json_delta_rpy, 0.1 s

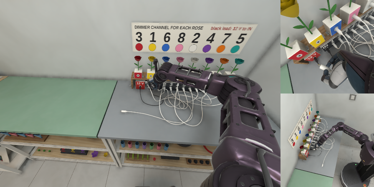R 598 -278 125, 52 63 -58, 20 -75 -63, 1, tips 15 29 90, 15 48 92, 6 38 53, -8 36 47, -18 35 43. Base. Camera 127 -36 544, 67 -29 -68, -39 -92 0

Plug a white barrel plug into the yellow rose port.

{"arm": {"position": {"x": 2.9, "y": -5.6, "z": 1.3}, "rotation": {"roll": 1.8, "pitch": 1.3, "yaw": -3.4}, "grip": 0.00}}
